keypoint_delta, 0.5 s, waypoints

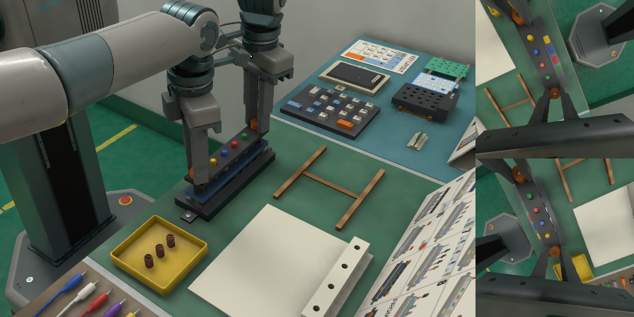R -69 529 616, 0 100 1, 38 1 -93, 25. L 40 529 764, 0 100 0, -63 0 78, 25. Base. Camera 622, 0 63 77, 100 0 0

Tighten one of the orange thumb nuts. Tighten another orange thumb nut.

R500500500509500476490499523 L500500500521500484478500517 B500500500
